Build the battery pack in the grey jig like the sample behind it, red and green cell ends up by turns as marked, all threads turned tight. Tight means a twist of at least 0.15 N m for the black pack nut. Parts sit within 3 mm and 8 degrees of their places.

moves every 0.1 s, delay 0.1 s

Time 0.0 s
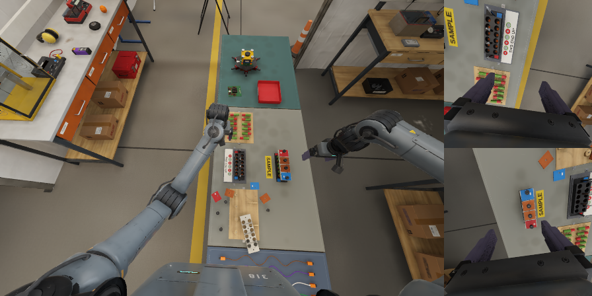C569 R606666301500600500400500504094e636568240 L495673329500600500400500504094e454637252 E503569

hold
B500500502
B500499508
B499499517
B498498525
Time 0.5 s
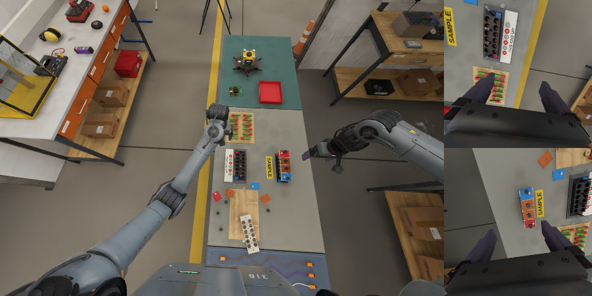C569 R605666302500600500400500502094e635568242 L493673329500600500400500502094e453637251 E503569

B498497533
B498497541
B498496548
B498496554
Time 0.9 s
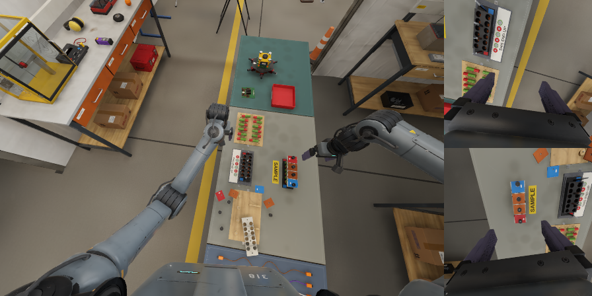C569 R601665305500600500400500500094e633567246 L489672329500600500400500500094e451636250 E503569

B497495560
B497495565
B497495570
B496494574
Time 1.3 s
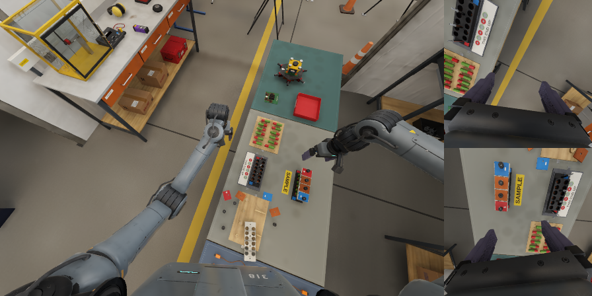C569 R598667307500600500400500499094e631569248 L486674330500600500400500499094e448638252 E503569

B496494577
B496494579
B496493581
B496493582
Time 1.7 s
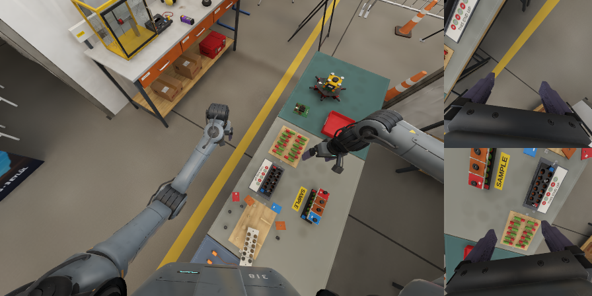C569 R597668308500600500400500497094e631571250 L484676329500600500400500497094e449640249 E503569

B497494581
B497494579
B496494577
B496494575
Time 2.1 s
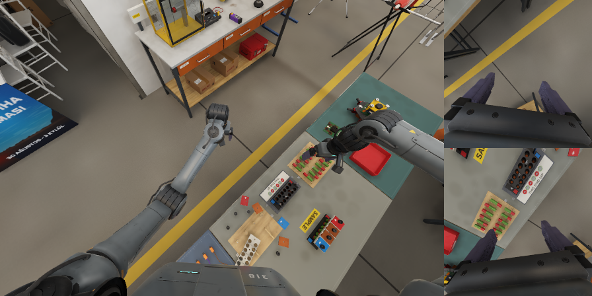C568 R602665309500600500400500499094e635567250 L490672332500600500400500499094e453636253 E503569

B497494571
B497494567
B497495561
B497496555
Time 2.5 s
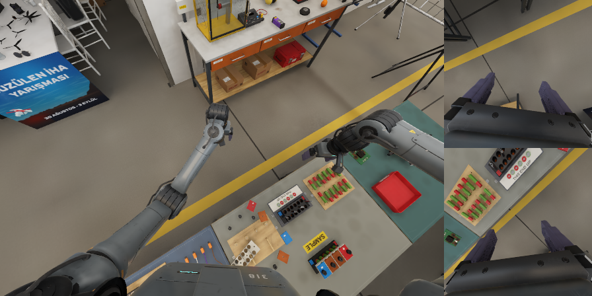C569 R602666306500600500400500500094e634568247 L490674330500600500400500500094e451637251 E503569

B498497549
B498497543
B498497535
B498498527
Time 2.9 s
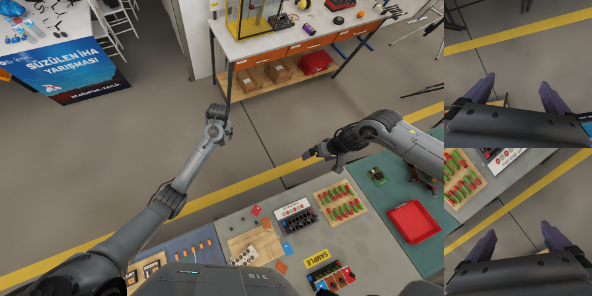C570 R604666301500600500400500501094e636568242 L493673327500600500400500501094e454637248 E503569

B499499519
B500499511
hold
hold
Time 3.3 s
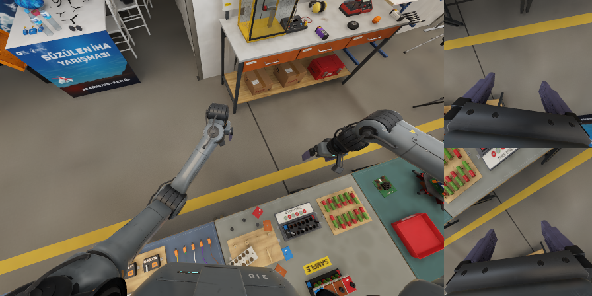C570 R604668295500600500400500506094e632570234 L494675327500600500400500506094e451639251 E503569

hold
hold
hold
E496499
E480497
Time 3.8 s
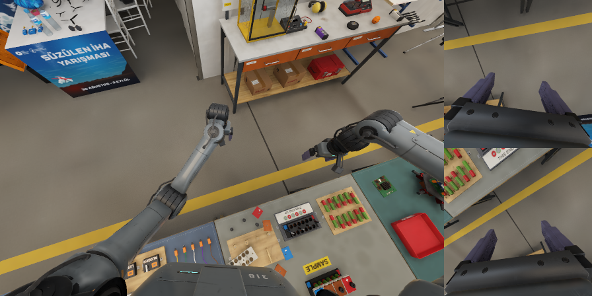C570 R604668295500600500400500506094e632570234 L494675327500600500400500506094e451639251 E503569

E455493
E424488
E394483
E370480
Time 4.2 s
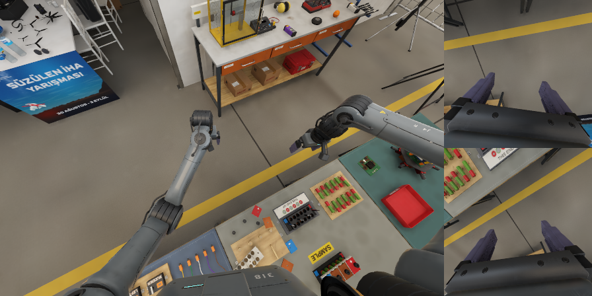C568 R595666314500600500401500487094e634569260 L481674325500600500401500487094e453638242 E487567

E353477
E344475
E343475
E351477
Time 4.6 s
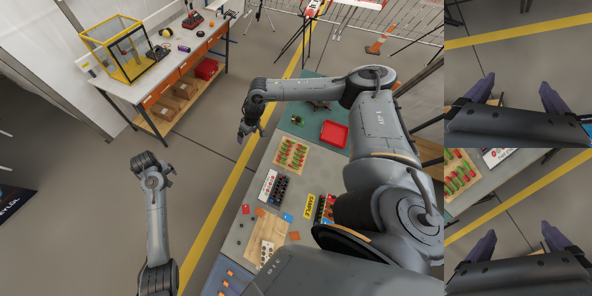C562 R533665352500600500425500434094e596568329 L433673296500600500425500434094e456637211 E449561

E367479
E391483
E421487
E454493
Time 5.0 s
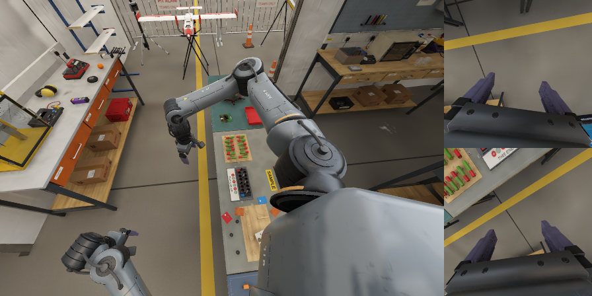C557 R456671346500600500477500403094e521574364 L407679243500600500477500403094e475643187 E419556

hold
hold
hold
hold
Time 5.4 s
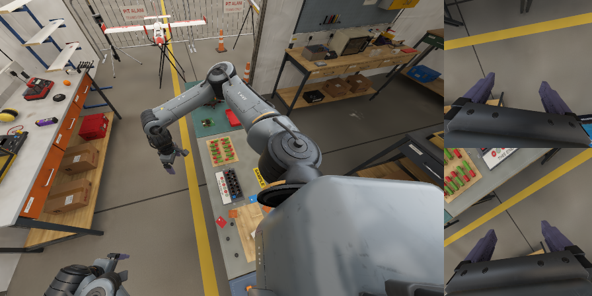C555 R441670342500600500492500400094e502572370 L407677233500600500492500400094e482641188 E415555

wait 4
R499501499499499500500
R498501497
R497501495498498501500
R496502493496497501500
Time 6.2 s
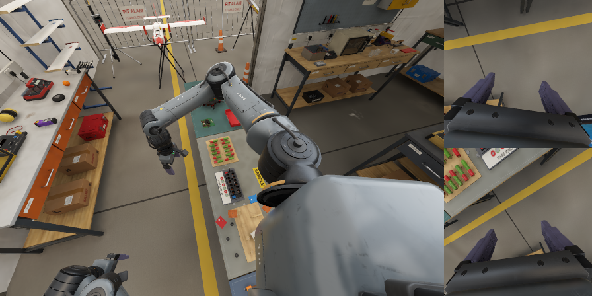C555 R439670341499600498494498400094e501572369 L407677232500600500492500400094e483641188 E415555

R496503492496497501500
R494503491495496501500e499507499
R493503490494495502500e500508500
R493504489494495502500e501508500
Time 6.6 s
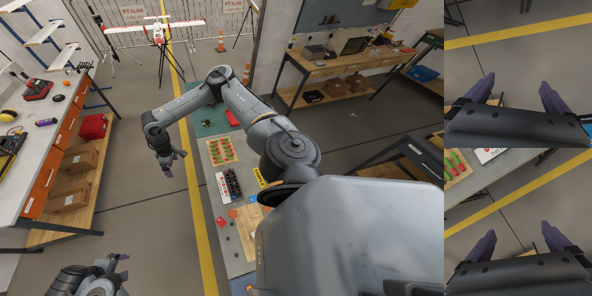C556 R435678334498600490500490400094e499581365 L404684229500600500492500400094e479647185 E415555

R492503487493494503500
R490502485492493503500
R489503485492493504500e500508499
R489503484491493505500e500512499
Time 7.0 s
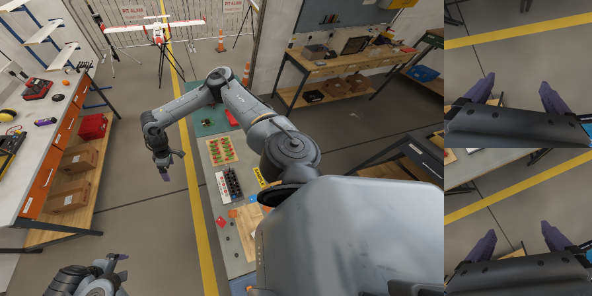C555 R433672332496598480510481402094e501576369 L407677232500600500492500400094e482641188 E415555

R489503484490492505500e502510499
R487502484490491506500e499510498
R486502483489491508500e501513499
R485501483489491509500e502512499
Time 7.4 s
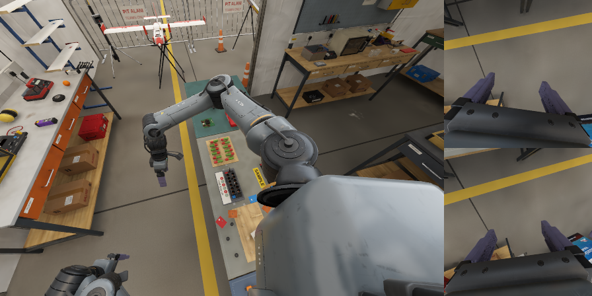C556 R425680320490592463526466409094e499589364 L404683229500600500492500400094e479647185 E415555

R485500485489491510500e503513499
R484498486489491512500e503514499
R484497487489491513500e505514499
R483497489489491514500e505516498
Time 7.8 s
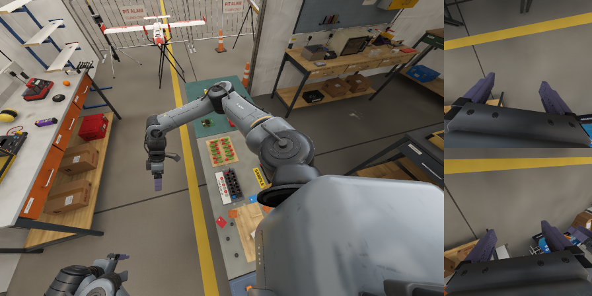C556 R418679314481582446544458421094e500595364 L404684229500600500492500400094e479647185 E415555

R483496492489492516500e506516499
R484495495490492518500e508515499
R484494500491493519500e508514499
R485494503492494521500e510516499
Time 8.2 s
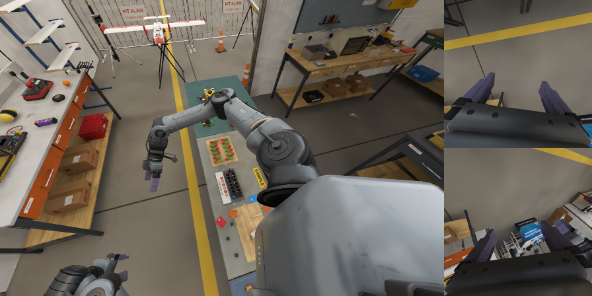C555 R413671315470566431565462434094e505596367 L407677232500600500492500400094e483641188 E415555

R486493507493495522500e513518498
R488493512494496523500e512517498
R489493517495497525500e513516498
R492494522497498527500e515516498
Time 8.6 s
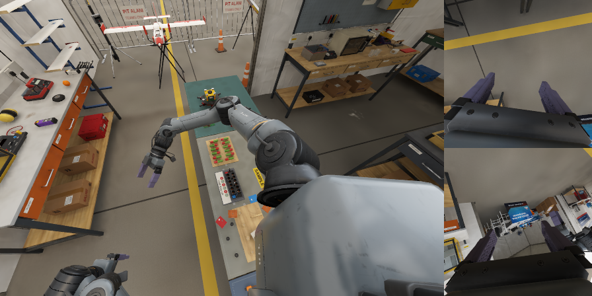C556 R405674317454546424579482442094e508609362 L404683229500600500492500400094e479647185 E415555

R496495528499500528500e517516498
R499495534502502528500e519515498
R503495538504503528500e520514498
R509496543506504529500e521514498
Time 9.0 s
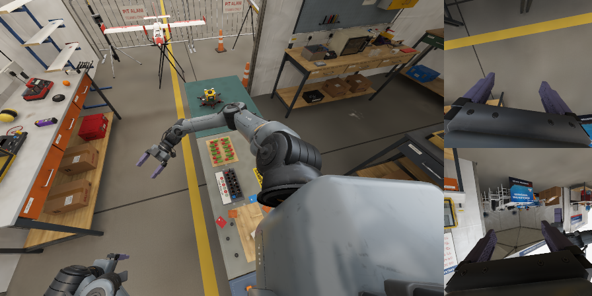C556 R404672331438524425578518441094e516615361 L404683229500600500492500400094e479647185 E415555

R515498547509506530500e523513497
R521498551512507530500e524512497
R527499553515508529500e525510497
R533499556518510528500e527508497
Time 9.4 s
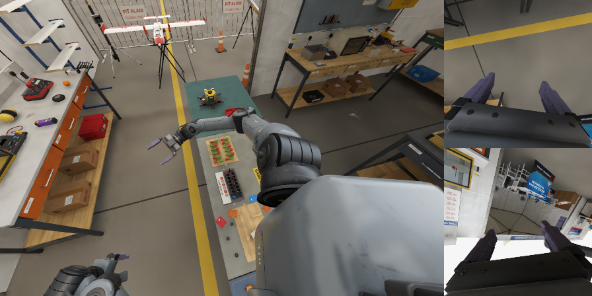C555 R416665356425505434555560442094e528614364 L407677232500600500492500400094e483641188 E415555

R541498557521511527500e529506498
R548498557523511526500e529506497
R554496556526511526500
R559493555529511525500
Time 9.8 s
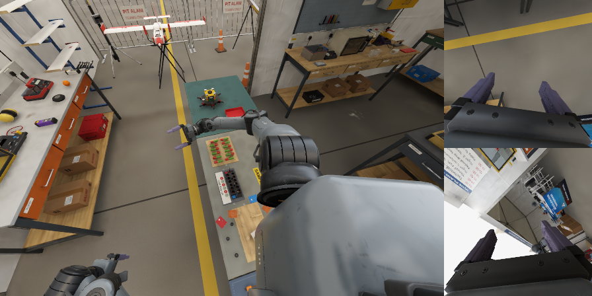C556 R434669379415494448515592464094e539622359 L404683229501600500492500400094e479647185 E415555

R561486554531513525500
R554477550528516526500
R537467542518518526500
R514456534503519528500
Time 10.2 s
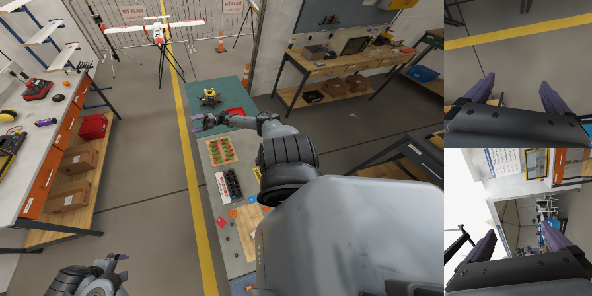C555 R458656402410482461480598502094e550617361 L407677232501600500492500400094e483641188 E415555

R493446529487518531500
R482442525475514533500
R483445522469509533500
R488450520469504532500
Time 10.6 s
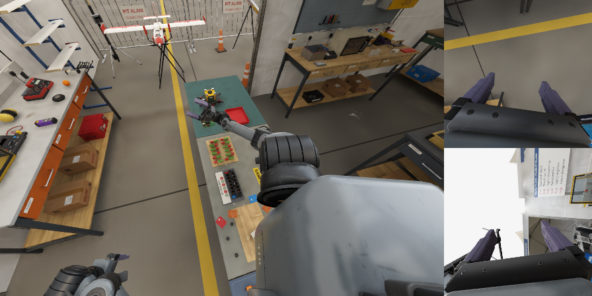C555 R456630416426433497434574490094e543635347 L407677232500600500492500400094e483641188 E415555

R495457518470500532500
R501465517471498533500
R507475516472497534500
R512482514475496534500
